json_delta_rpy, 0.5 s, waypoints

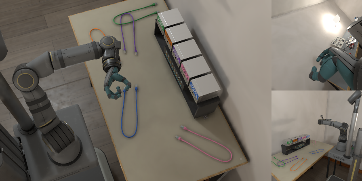R 323 -36 1319, 42 -90 7, -91 -42 2, 11, tips 14 23 90, 15 56 91, 5 36 62. Base. Camera 152 -512 2351, 18 41 -89, 93 -36 2

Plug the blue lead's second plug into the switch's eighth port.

{"arm": {"position": {"x": -1.0, "y": 0.0, "z": 0.4}, "grip": 0.14, "thumb": {"thumb_x": -0.6, "thumb_y": 0.2, "thumb_z": 0.1}, "index": {"index_x": 0.0, "index_y": 0.1, "index_z": 0.1}, "middle": {"middle_x": 0.0, "middle_y": 0.0, "middle_z": 0.1}}, "base": {"forward": 37.8, "left": -18.9, "turn_left": -1.1}}
